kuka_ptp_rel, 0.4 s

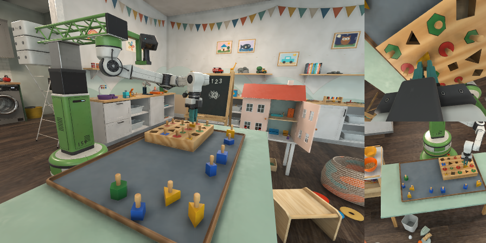R joints -61 78 86 89 -78 -94 -9, 819 120 836, 0 0 -100, -32 -95 0, 12. Torso joints 320. Base. Camera 1152 -730 1050, -41 88 -24, 90 43 3

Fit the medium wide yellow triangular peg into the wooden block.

PTP_REL {A1 0.01, A2 -1.28, A3 0.81, A4 -0.50, A5 1.28, A6 0.94, A7 0.38}
GRIP(0.1)
